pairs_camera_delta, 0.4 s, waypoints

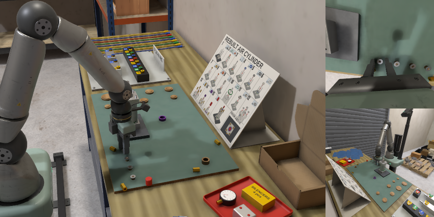R -137 139 1344, 0 87 49, 50 42 -75, 29. Base. Camera 1667, -1 -87 -49

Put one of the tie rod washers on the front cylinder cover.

rotation rx=+0.0 ry=-0.3 rz=-0.2 grip=-6
